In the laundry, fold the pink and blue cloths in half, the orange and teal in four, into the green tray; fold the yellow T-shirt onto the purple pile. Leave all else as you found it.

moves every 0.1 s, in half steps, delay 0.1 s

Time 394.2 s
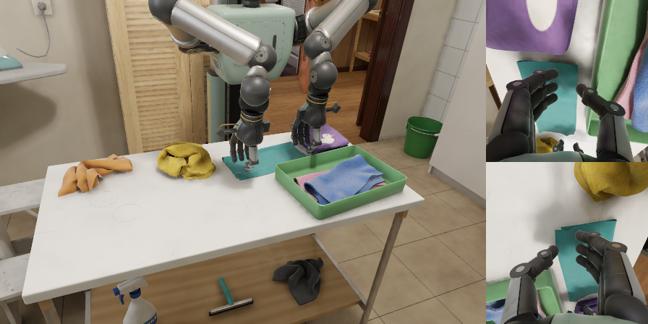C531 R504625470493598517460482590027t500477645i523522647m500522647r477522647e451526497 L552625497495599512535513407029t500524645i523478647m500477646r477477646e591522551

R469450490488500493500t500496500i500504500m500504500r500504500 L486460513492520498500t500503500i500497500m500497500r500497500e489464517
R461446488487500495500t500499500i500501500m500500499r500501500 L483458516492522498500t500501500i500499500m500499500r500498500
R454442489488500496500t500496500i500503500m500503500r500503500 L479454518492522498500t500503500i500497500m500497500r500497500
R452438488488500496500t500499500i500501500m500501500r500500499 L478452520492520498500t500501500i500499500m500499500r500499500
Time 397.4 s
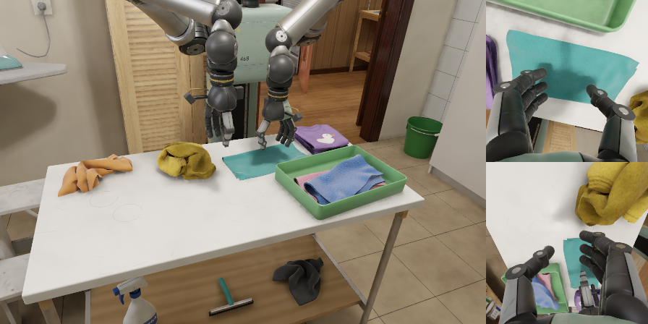C531 R487603464501600500460500592040t500470645i523528647m500528647r477528647e428515507 L526627497500600501417500445064t500541645i523460647m500460647r477460647e570517549

L491530500498514499500t500507500i500493500m500494500r500494500e497536480
L495514502500508500500m500493500r500493500e499524488
L498504504
hold
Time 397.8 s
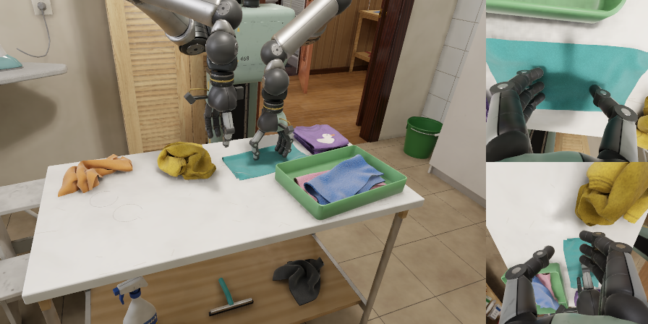C531 R487603464501600500460500592040t500470645i523528647m500528647r477528647e428515507 L524634496500600501411501455075t500547645i523454647m500454647r477454647e569524545

Lm500499500r500499500
hold
L501502503
L501506503
L501506503
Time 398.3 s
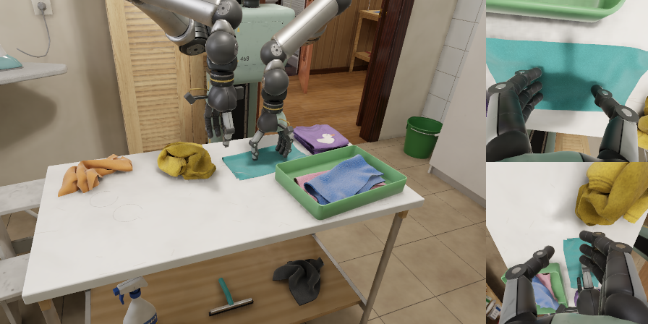C531 R487603464501600500460500592040t500470645i523528647m500528647r477528647e428515507 L523634496500600501411501455079t500549645i523452647m500452647r477452647e569524545

L501506503
L501508503
L501506503
L502502501
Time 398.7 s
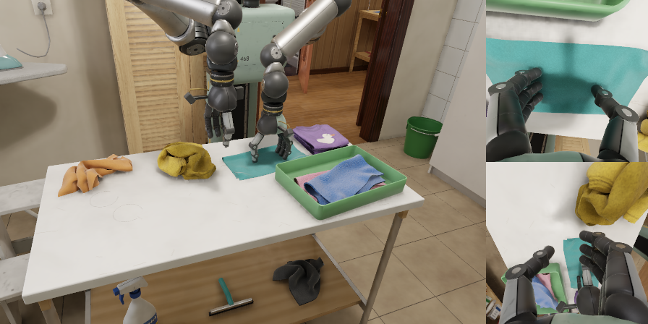C531 R487603464501600500460500592040t500470645i523528647m500528647r477528647e428515507 L523636496500600501411501455079t500549645i523452647m500452647r477452647e569525545

hold
L501498503
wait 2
L501500503
L501502503e505512496
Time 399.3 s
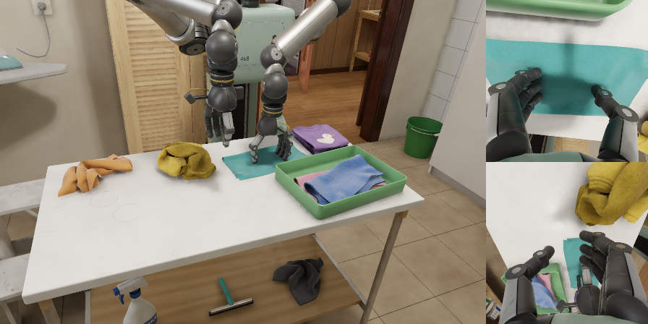C531 R487603464501600500460500592040t500470645i523528647m500528647r477528647e428515507 L523637496500600501411501455079t500549645i523452647m500452647r477452647e569526544

L501502503e508518493
L502502501e507516495
hold
L501500503
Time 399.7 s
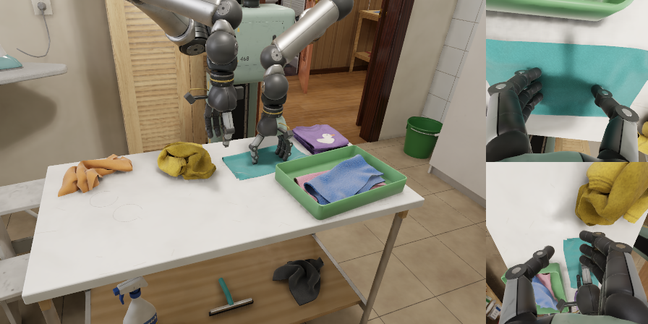C531 R487603464501600500460500592040t500470645i523528647m500528647r477528647e428515507 L523637496500600501411501455079t500549645i523452647m500452647r477452647e571528544

hold
hold
Li500499500
hold
L501502503
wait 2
Li500501500m500501500r500501500
hold
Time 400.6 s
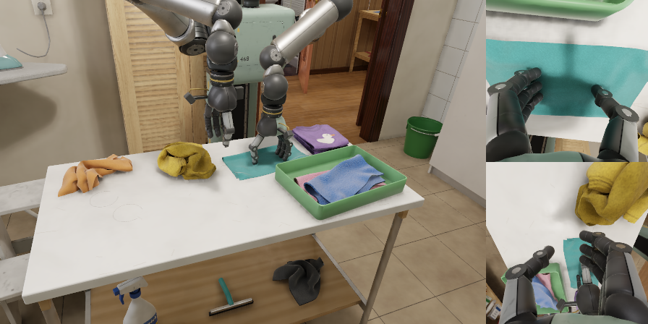C531 R487603464501600500460500592040t500470645i523528647m500528647r477528647e428515507 L523637496501600501411501455079t500549645i523453646m500452646r477452647e570528544

hold
Lt500495500i500503500m500503500r500503500
Lt500489499i500506500m500506500r500505500
Lt500485499i500508500m500508500r500507500
Lt500487499m500507500r500507500
Lt500490499i500508500m500508500r500508500
Lt500495499
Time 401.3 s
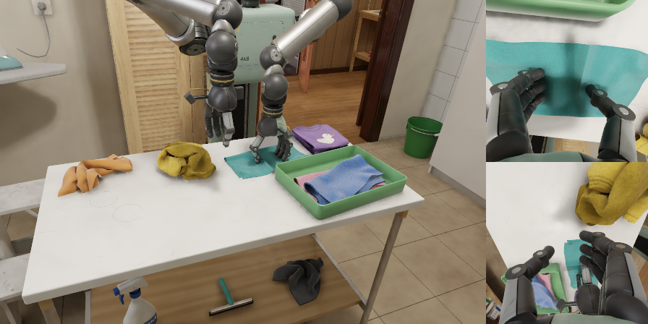C531 R487603464501600500460500591040t500470645i523528647m500528647r477528647e429516507 L524637496501600501411501455061t500537644i523458646m500458646r477458647e570528544

Lt500502500i500502500m500502500r500502500
Lt500508501i500498500m500498500r500498500
Lt500510501i500496500m500496500r500497500
Lr500497500
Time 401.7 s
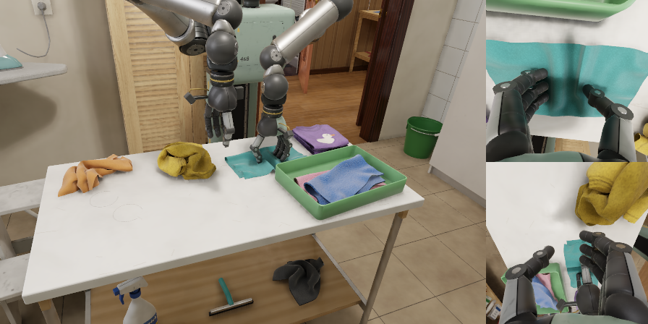C531 R487603464501600500460500592040t500470645i523528647m500528647r477528647e428516507 L524637496501600501411501455056t500536644i523462646m500462646r477461646e570528544

Li500496500m500496500r500497500
Li500497501r500497500
Lm500497501
Lt500498500i500501500m500501500r500501500
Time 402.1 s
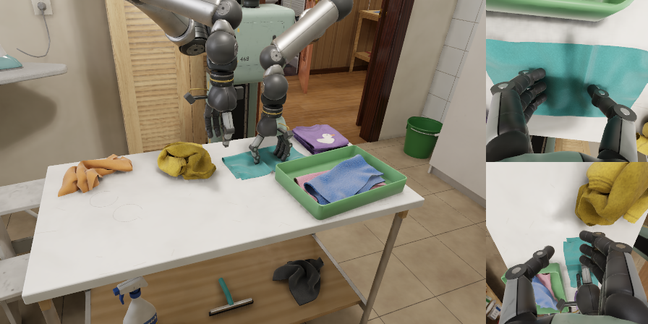C531 R487603464501600500460500592040t500470645i523528647m500528647r477528647e428516507 L523638496501600501411501455066t500542645i523459646m500459646r477459646e570528544

Lt500494500i500503500m500504500r500504500
Lt500489499i500506500m500506500r500506500
Lt500488499i500506500m500507500r500507500
Lt500489499i500508500m500508500r500507500
Lt500493499r500506500
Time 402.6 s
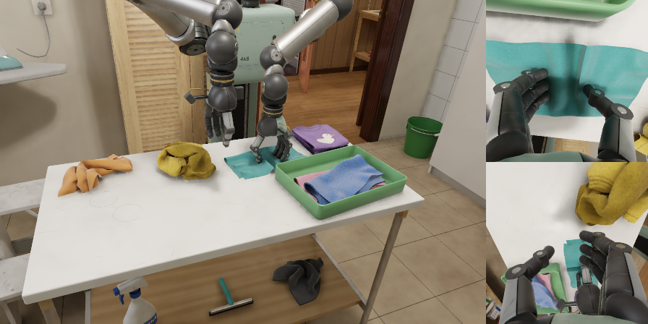C531 R487603464501600500460500591040t500470645i523528647m500528647r477528647e429515507 L524637496501600501411501455052t500533644i523463646m500463646r477464646e570528544

Lt500497500
Lt500502500i500501500m500501500r500501500
Lt500507501i500498500m500498500r500498500
Lt500508501i500497500m500497500r500497500
hold
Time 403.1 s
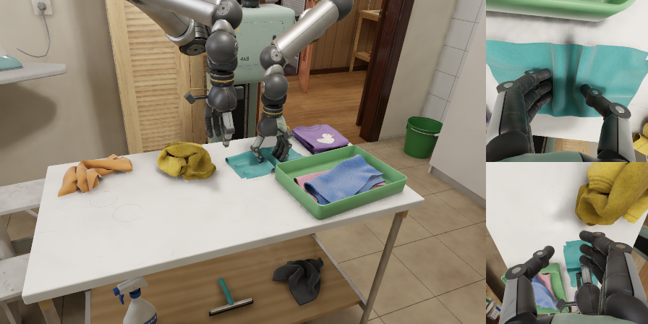C531 R487603464501600500460500592040t500470645i523528647m500528647r477528647e428516507 L524637496501600501411501455047t500531644i523467646m500467646r477467646e570528544

Li500497501m500497501r500497501
Lt500503501
Lt500502500r500498500
Lt500498500i500501500m500501500r500501500
Lt500494499i500503500m500503500r500503500
Lt500490498i500505499m500505499r500505499
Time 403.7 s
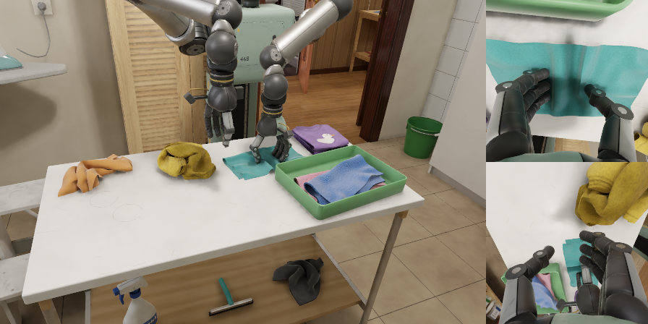C531 R487603464501600500460500592040t500470645i523528647m500528647r477528647e428515507 L523637496501600501411501455055t500537645i523465647m500464647r477464647e570528544

Lt500489498i500505499m500506499r500506499
Lt500489498i500507499m500507499r500507499
Lt500493499i500505500
Lt500496500i500504500m500504500r500504500
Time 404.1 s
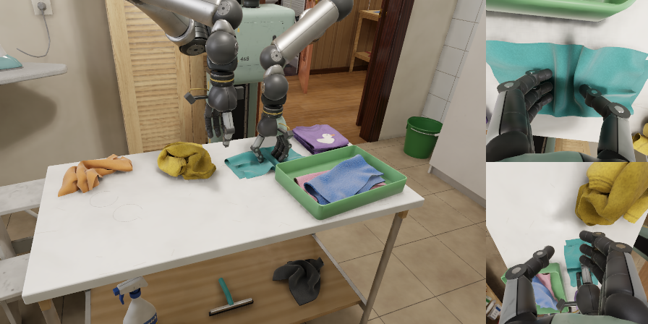C531 R487603464501600500460500591040t500470645i523528647m500528647r477528647e429516507 L524638496501600501411501455040t500527643i523470645m500470646r477470646e570528544

Lt500499501
Lt500501501i500502501
Lt500503501i500500501m500500501r500500501
Li500498501m500498501r500499501
Lt500504501i500501501m500501501r500501501
Lt500502501i500499501m500499501r500500501
Lt500497500i500501500m500501500r500501500
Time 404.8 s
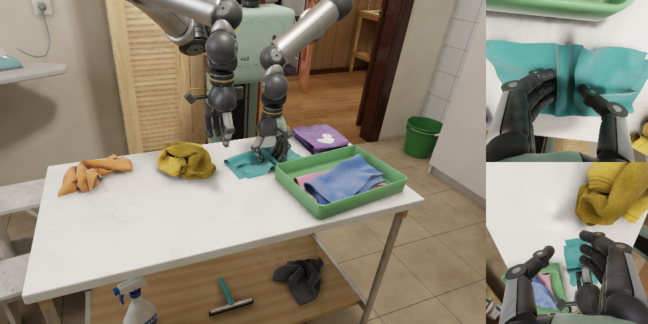C531 R487603464501600500460500592040t500470645i523528647m500528647r477528647e428515507 L524637496501600501411501455036t500526644i523473646m500473646r477473647e570528544

Lt500493498i500503499m500503499r500503499
Lt500491498i500504499m500504499r500505499
Lt500494499
Lt500498500i500502500r500502500
Lr500501500
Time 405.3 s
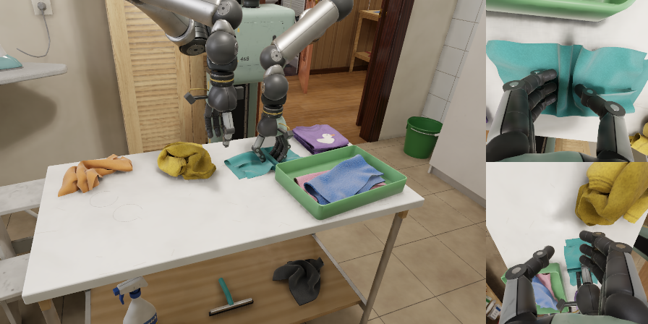C531 R487603464501600500460500592040t500470645i523528647m500528647r477528647e428516507 L524638496501600501411501455027t500520643i523476646m500476646r477476646e570528544

Lt500502501
Li500500501m500500501
Lt500502501
L497500501t500502501
L496502500
L494502499
L493502501
